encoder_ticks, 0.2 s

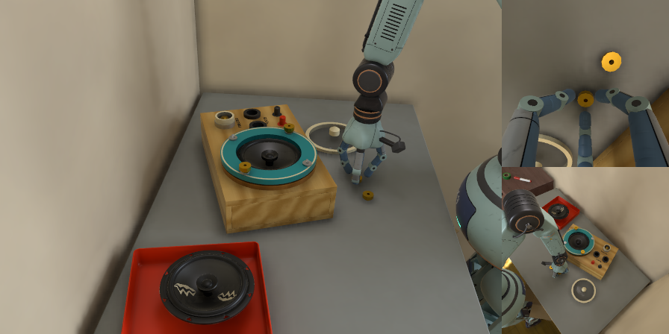R joints 6 29 135 2 12 -37, 334 -36 26, 0 0 -100, 88 48 0, 33, tips 0 -25 147, 21 12 146, -21 12 147. Torso joints 318. Base. Camera 318 918 688, 23 -78 -58, -96 -28 1
2116,2377,3585,2074,2182,1630,33,0,-25,147,21,12,146,-21,12,147,318,0,0,2048

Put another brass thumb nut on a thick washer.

2115,2398,3583,2078,2163,1627,33,0,-25,147,21,12,146,-22,12,147,318,0,0,2048
